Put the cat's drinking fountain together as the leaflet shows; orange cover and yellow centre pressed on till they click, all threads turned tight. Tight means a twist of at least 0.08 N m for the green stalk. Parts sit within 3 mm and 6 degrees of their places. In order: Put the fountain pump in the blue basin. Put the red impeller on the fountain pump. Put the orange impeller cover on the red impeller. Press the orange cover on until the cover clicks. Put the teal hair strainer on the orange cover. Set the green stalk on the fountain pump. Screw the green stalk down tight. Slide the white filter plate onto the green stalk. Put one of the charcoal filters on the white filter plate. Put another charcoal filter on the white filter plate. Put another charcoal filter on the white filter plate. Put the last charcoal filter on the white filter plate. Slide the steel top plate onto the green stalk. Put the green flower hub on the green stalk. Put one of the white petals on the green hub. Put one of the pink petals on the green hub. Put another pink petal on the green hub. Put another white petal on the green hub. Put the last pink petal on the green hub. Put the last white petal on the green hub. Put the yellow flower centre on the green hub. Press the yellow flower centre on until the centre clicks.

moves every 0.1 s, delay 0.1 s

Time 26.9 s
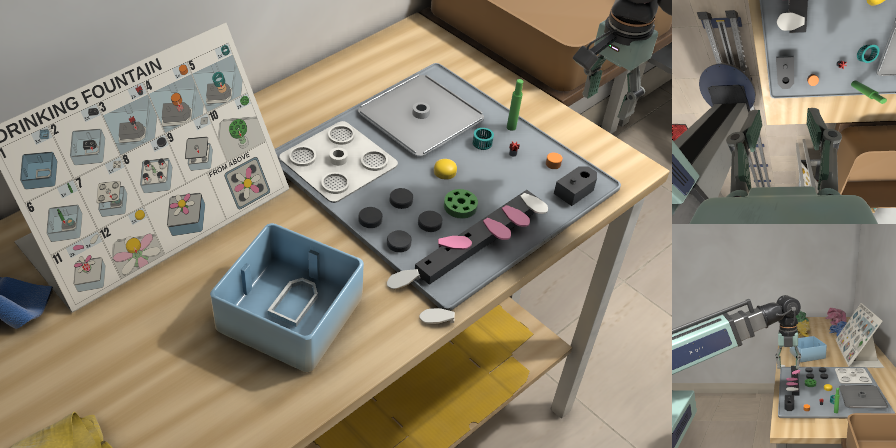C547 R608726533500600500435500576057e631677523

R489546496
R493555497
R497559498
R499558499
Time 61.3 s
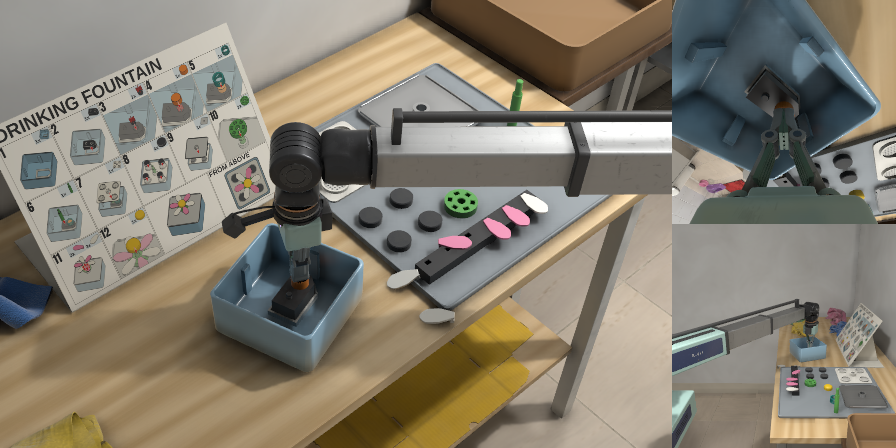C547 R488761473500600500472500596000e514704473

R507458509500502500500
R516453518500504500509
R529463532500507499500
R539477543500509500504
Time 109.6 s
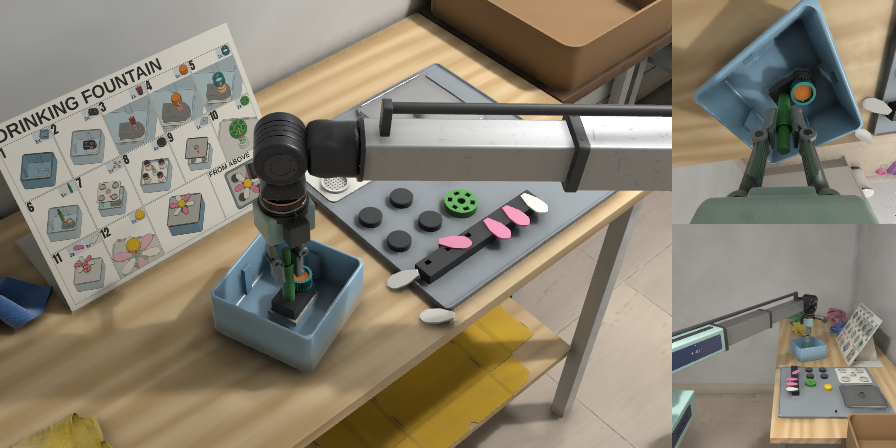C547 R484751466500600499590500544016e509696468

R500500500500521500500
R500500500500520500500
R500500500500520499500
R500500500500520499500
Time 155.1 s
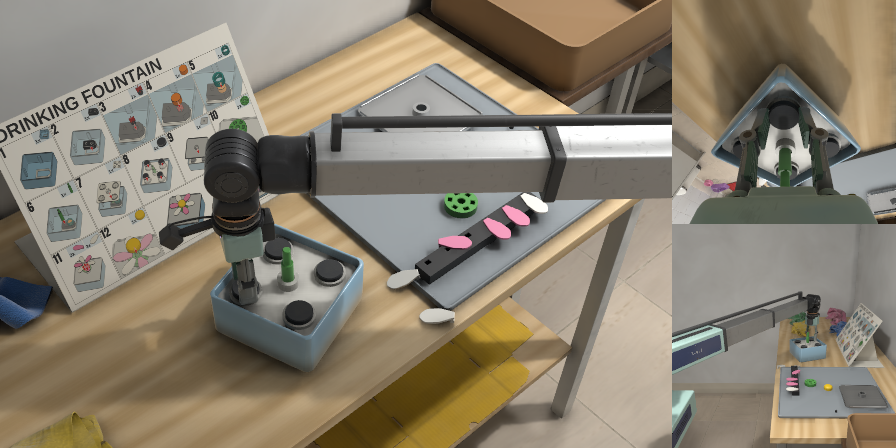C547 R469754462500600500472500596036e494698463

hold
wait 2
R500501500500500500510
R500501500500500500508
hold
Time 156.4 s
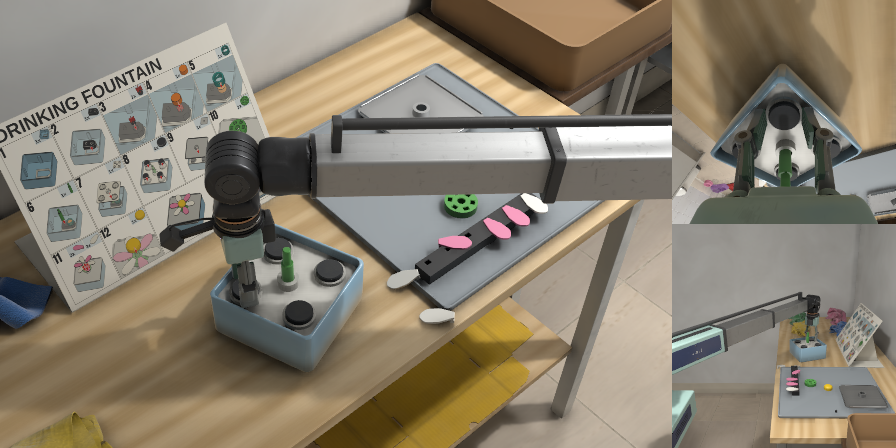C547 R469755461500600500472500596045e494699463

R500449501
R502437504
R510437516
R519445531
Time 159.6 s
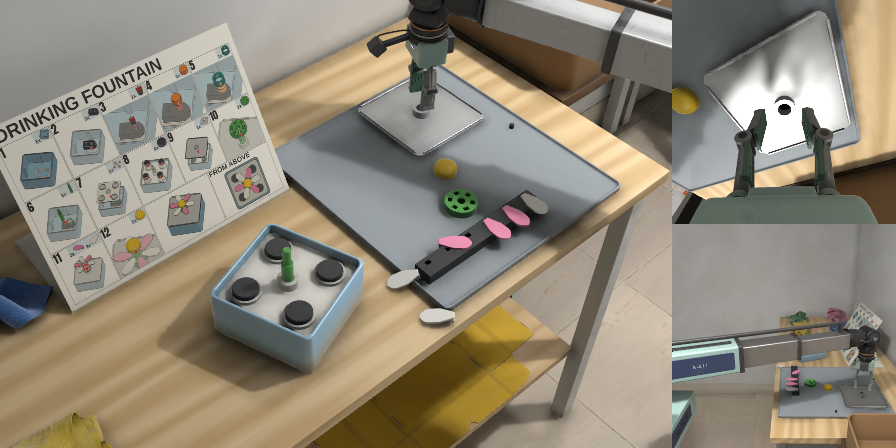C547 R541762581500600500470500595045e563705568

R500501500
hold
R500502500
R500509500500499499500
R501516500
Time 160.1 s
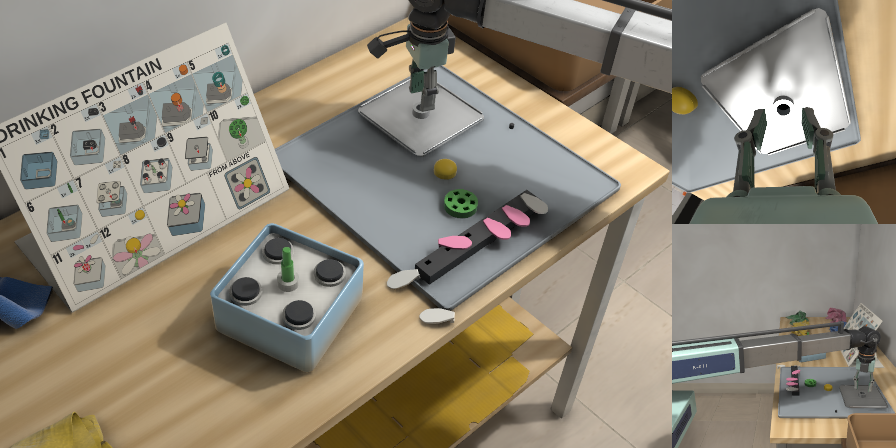C547 R541763581500600500470500595045e563706568

R501520500
R501519500
R500513500
hold
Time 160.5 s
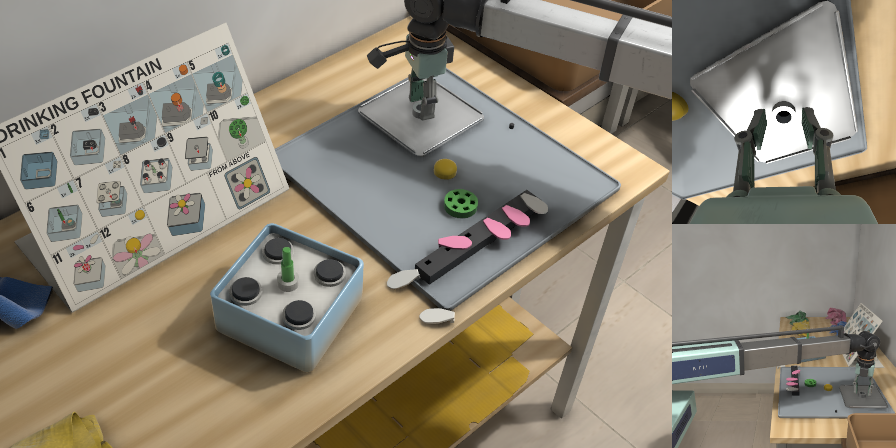C547 R541768581501600500469500595045e563710568

hold
R500501500500500500460
R500500500500500500460
R500500500500500500460
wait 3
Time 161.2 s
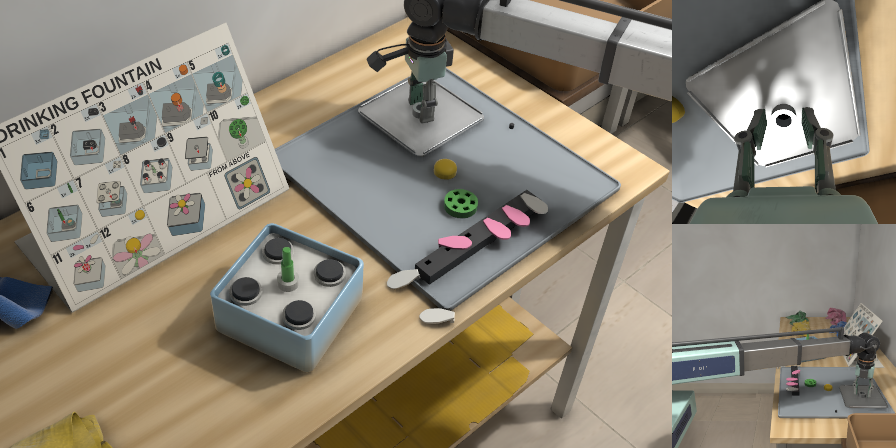C547 R541769581501600500469500595045e562712568

hold
R500500500500500500466
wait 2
R497490494
R493480486500499500500
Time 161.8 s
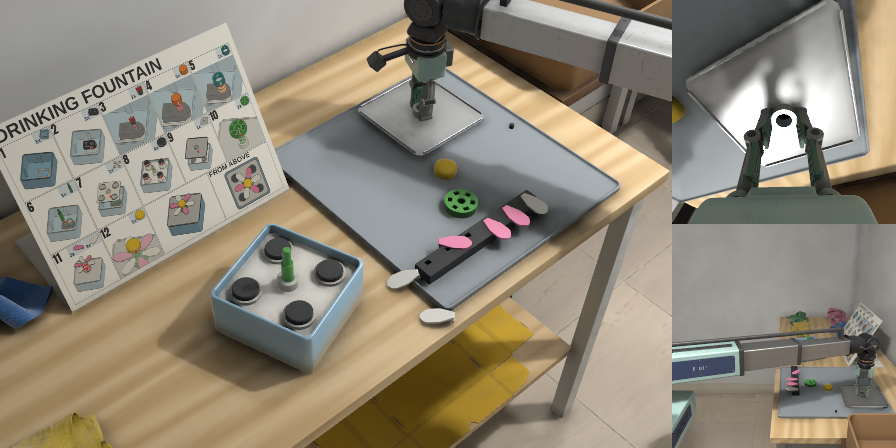C547 R541769581501600500469500595029e562712568

R485473469500497500500
R477471453500495500500
R471473441500494500500
R468475436500494500500
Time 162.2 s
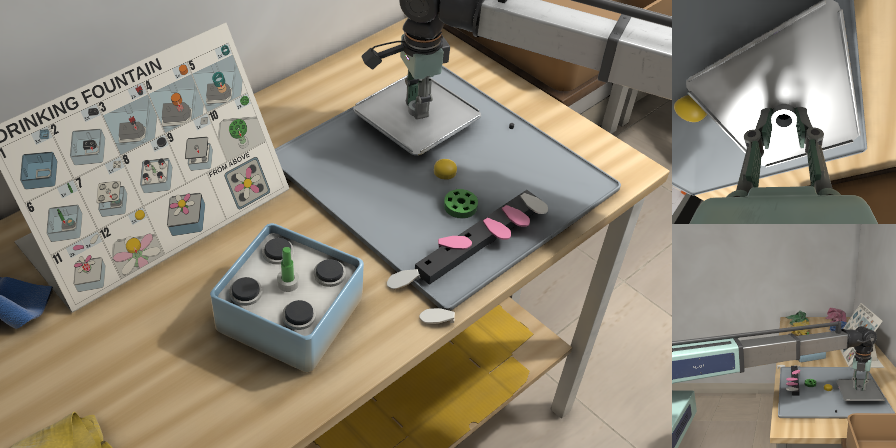C547 R538763574501600500467500594029e559706562

R468476434499494500500
R467476433499494500500
R467477433499494500500
R467477433500494500500
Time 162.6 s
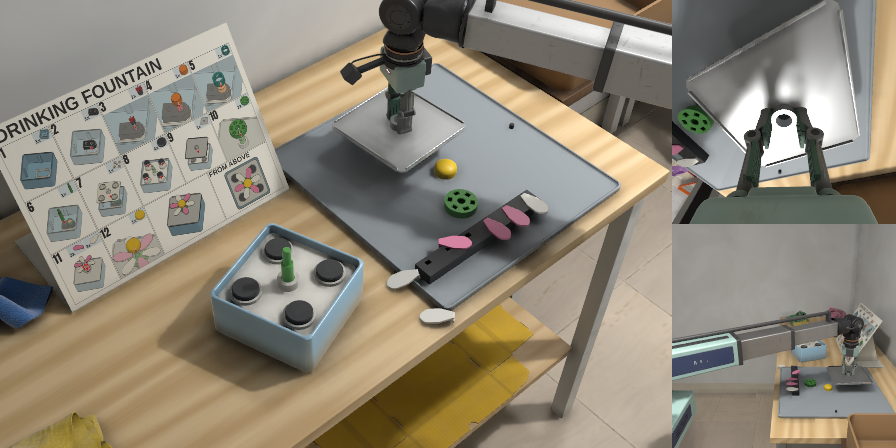C547 R527755552501600500460500592029e548698541

R467476434500494500500
R467476433500494500500
R467476433500494500500
R467477433500494500500
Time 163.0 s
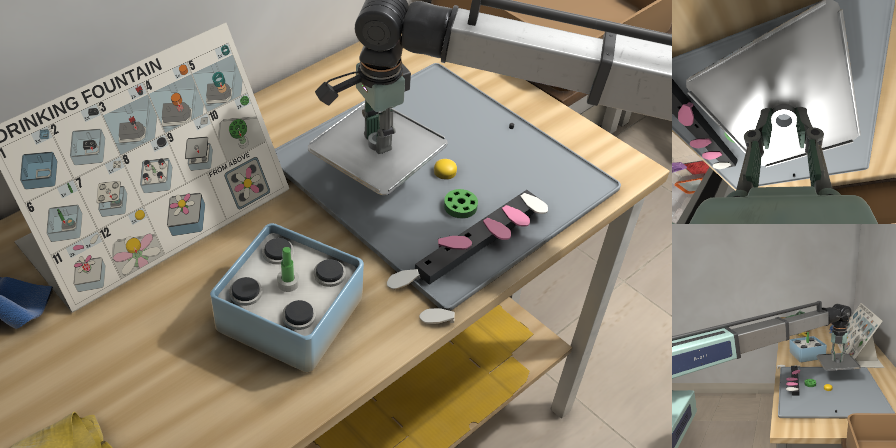C547 R517748531501600500455500589029e539692522

R468476433500494500500
R467476434500494501500
R467477434499494500500
R467477434499494500500
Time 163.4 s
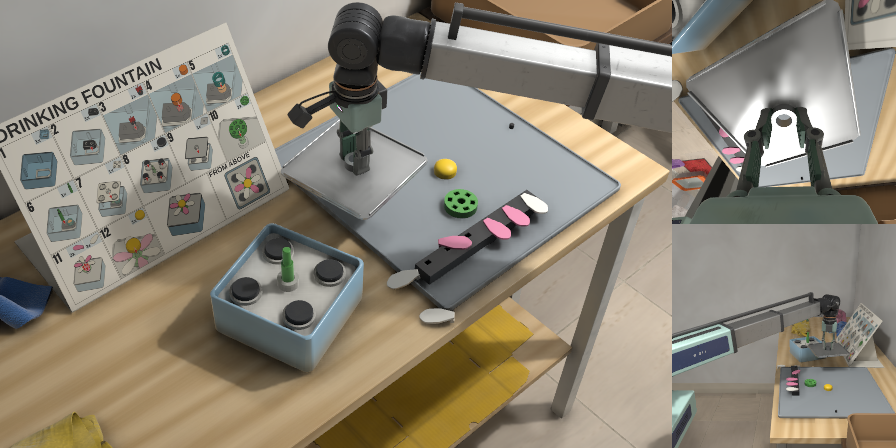C547 R508742513501600501450500586029e532687509

R467477433499494500500
R468476433500494500500
R468476433500494500500
R467478433500494500500
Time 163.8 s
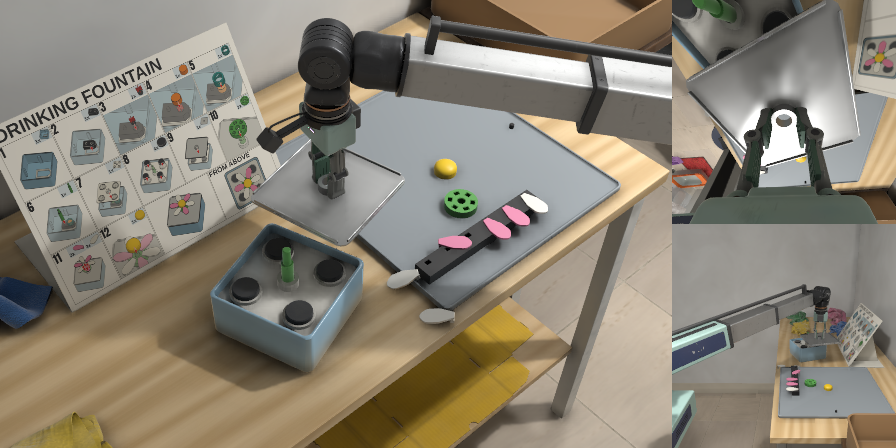C547 R497734490501600500444500583029e520679487

R468484435500494500500
R470493439500494500500
R478504455
R486512472
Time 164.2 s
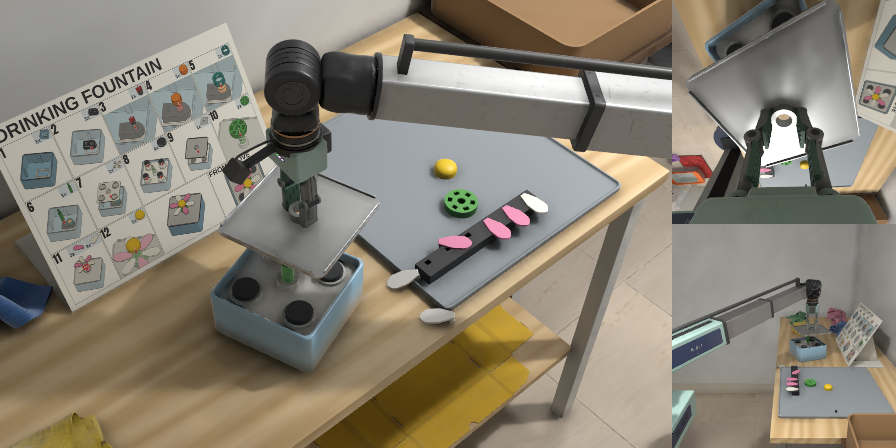C547 R487729471501600501438500579029e510676470

R494512487
hold
hold
hold
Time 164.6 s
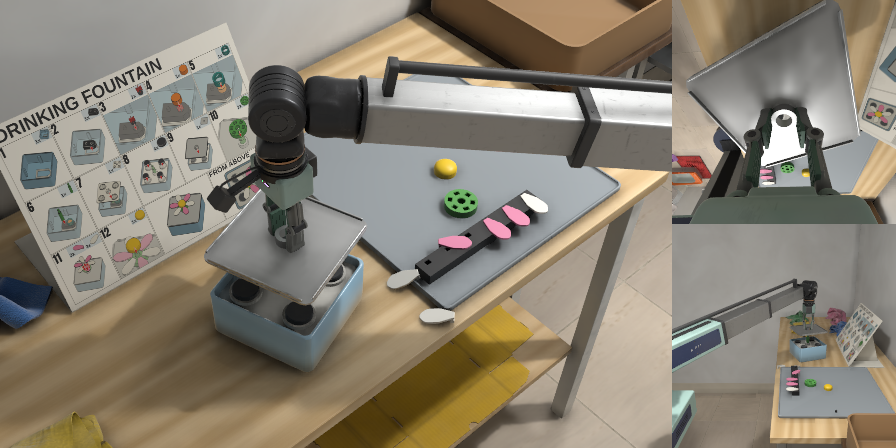C547 R485733466501600501437500578029e509679467

hold
hold
R500504500499499501500
R500509501
R500515501
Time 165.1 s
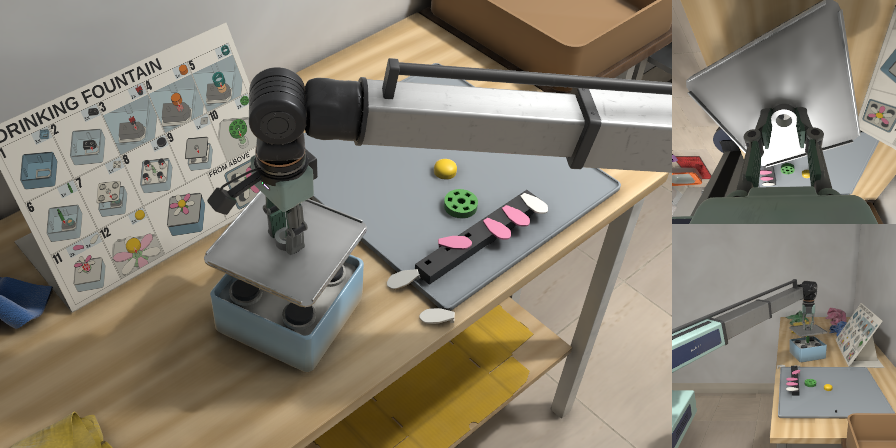C547 R485733466501600500437500578029e509679467

R500519501
R500522500
R500523500
R500522500
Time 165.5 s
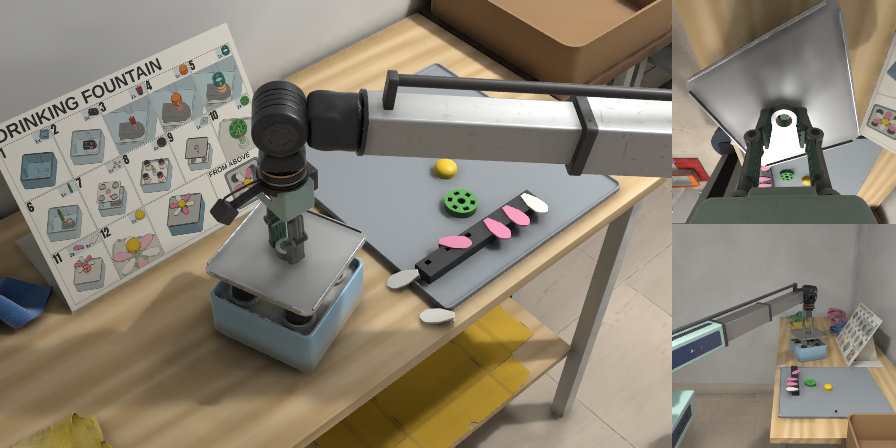C547 R485739466500600500437500577029e509684467

R500521500
R500520500
R500517500
R500512499
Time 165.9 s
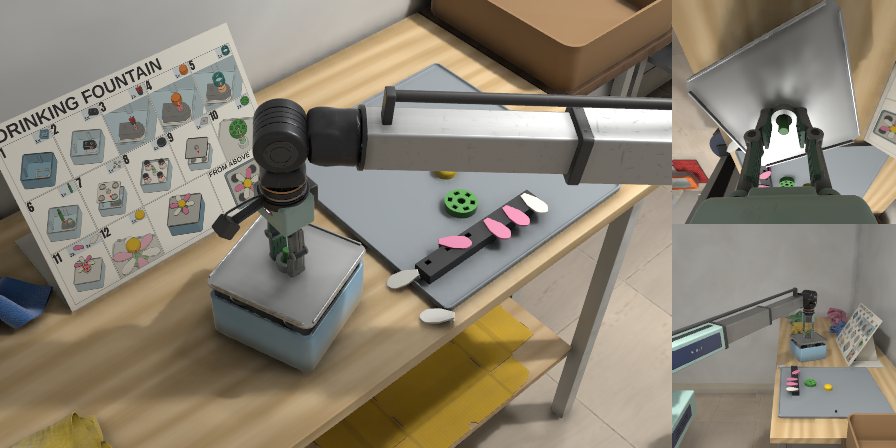C547 R485747466500600500437500577029e509692467

hold
hold
hold
hold
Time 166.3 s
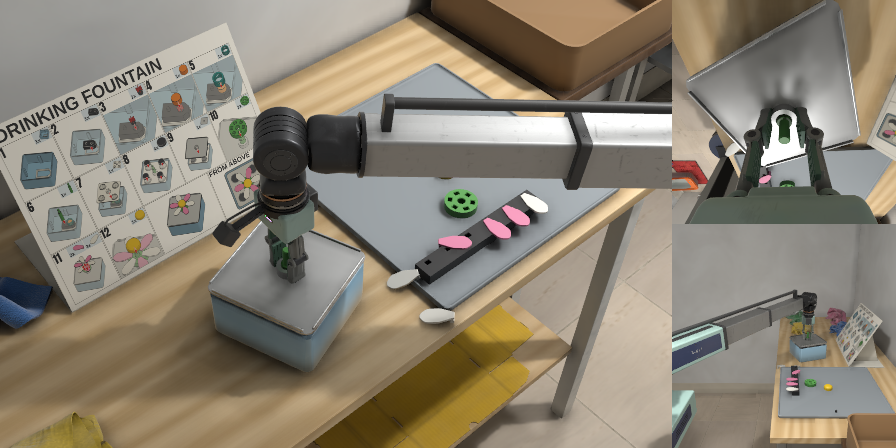C547 R485749466500600500437500577029e509693467

R500500501
R500501501
R500503501500500499500
R500505500
R500506500
R500506500
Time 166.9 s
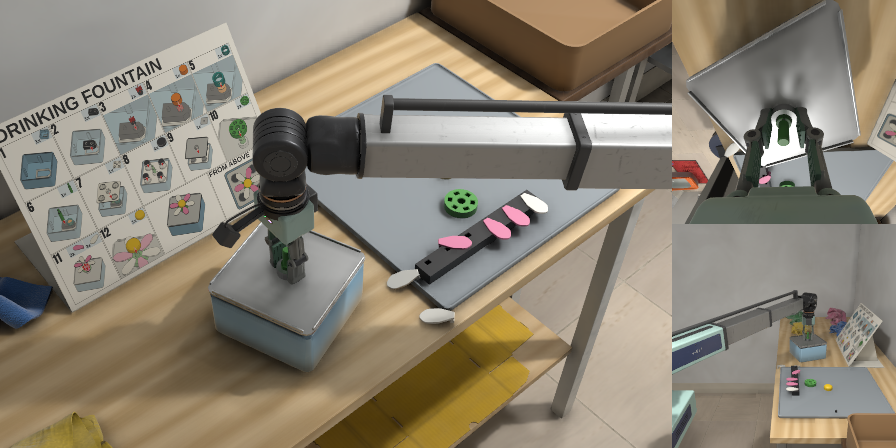C547 R485749466501600500437501577029e509694467

R500505500
R500504500
hold
hold
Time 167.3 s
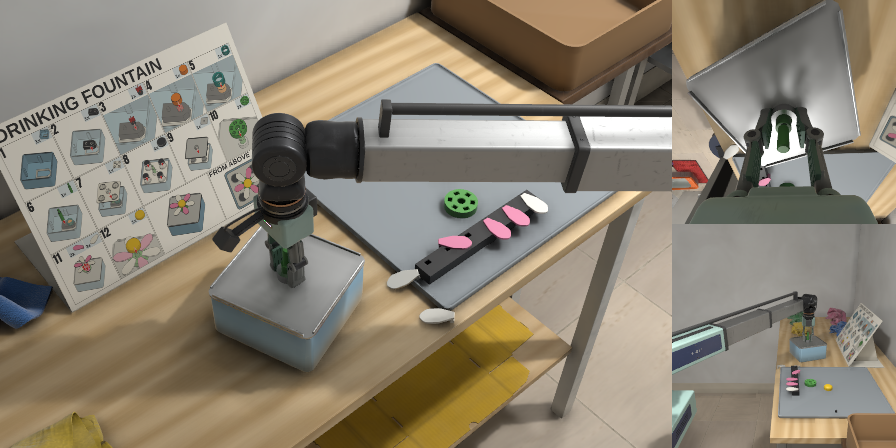C547 R485751466501600500437500577029e509696467

hold
R500500500500500500500
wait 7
R500500500500500500512
hold
hold
hold
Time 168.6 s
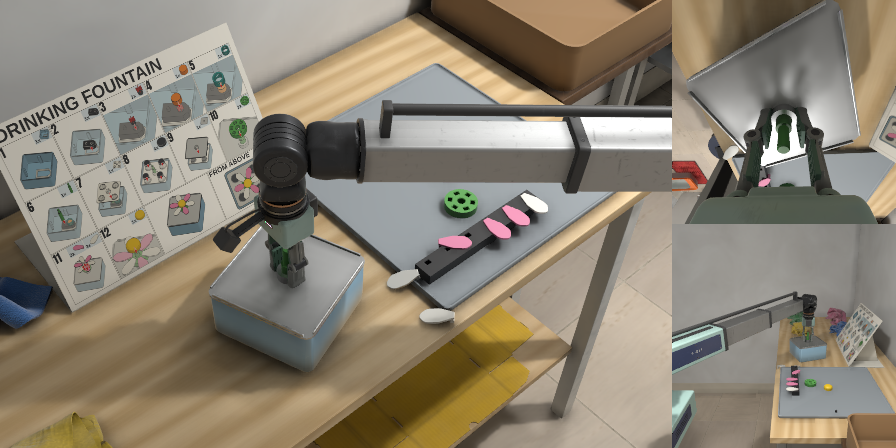C547 R485751466501600500437500577041e509696467

hold
hold
R502488501
R506476504500501500504
R519470515500503500500
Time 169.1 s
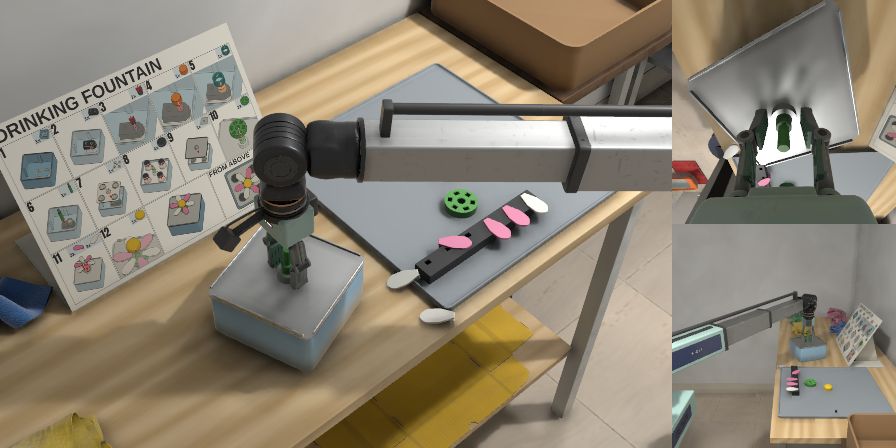C547 R485749466501600500437500578042e510693467

R534473527500506500507
R547485538500507500500
R555496543500507500503
R558506546500507500500
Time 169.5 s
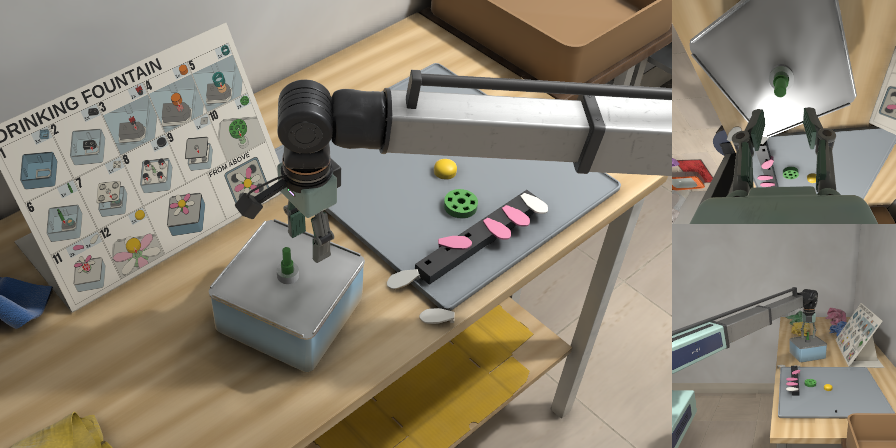C547 R495742474500600500441500581051e517688473

R558513547500507500504
R559515547500508500500
R559516546500508500504
R559516546500508500500
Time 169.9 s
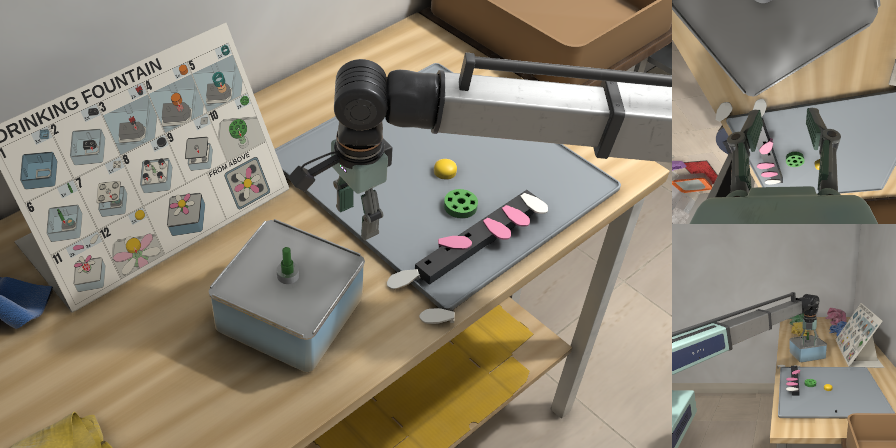C547 R514747490500600500449500586060e539692489

R559516546500508500503
R558516547500508500500
R558516547500508500503
R558516546500507499500
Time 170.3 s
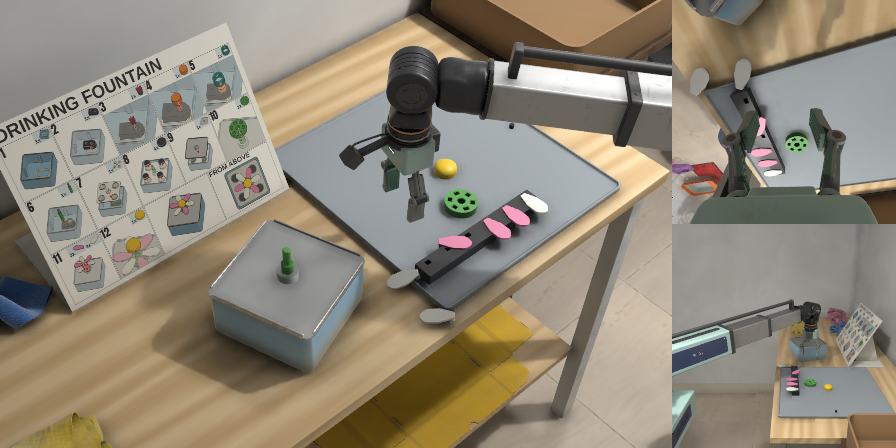C547 R530751503500600500455500589066e553695498

R558518546501507499504
R555523543501507499500
R548528538501507500500
R535529527
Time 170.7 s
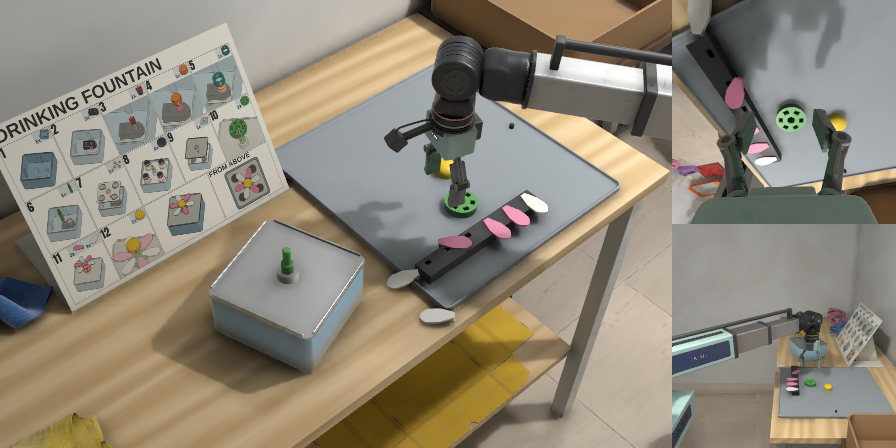C547 R547757517500600500462500592070e570700510

R521527516500503500500
R510518507
R503510503
hold
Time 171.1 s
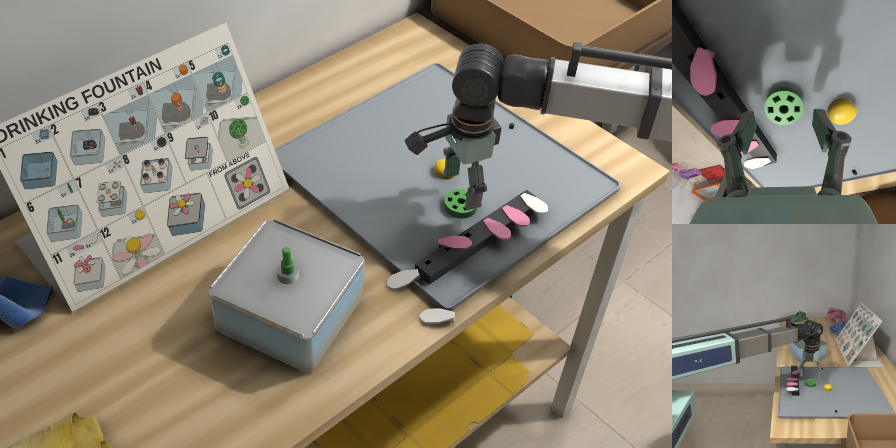C547 R554764522500600500465500594070e578707516

hold
hold
R500508500
R501516499
R501521499500501500500
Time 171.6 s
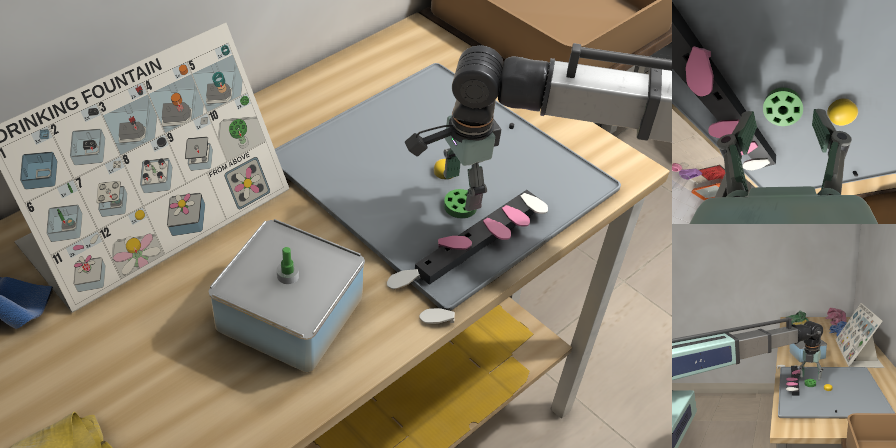C547 R554765522500600500465500594070e578708516

R501519499
R500513500
hold
R500503500
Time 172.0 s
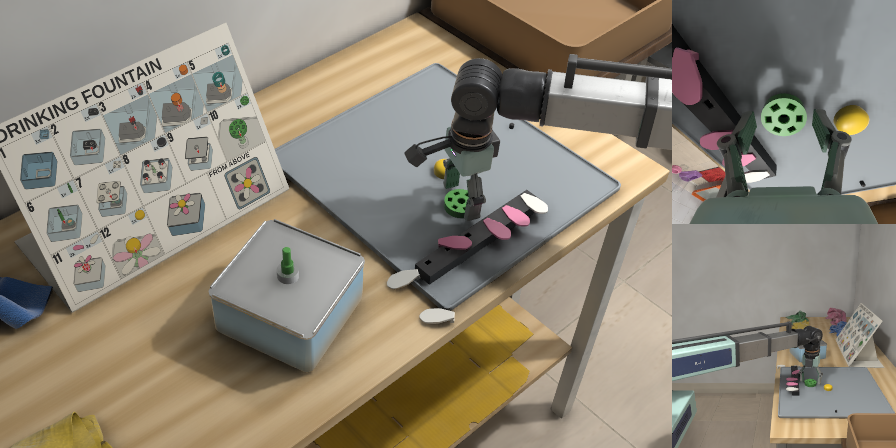C547 R555771522500600500466500594070e579713516

R500501500500500500460
R500500500500500500460
R500500500500500500460
R500500500500500500460
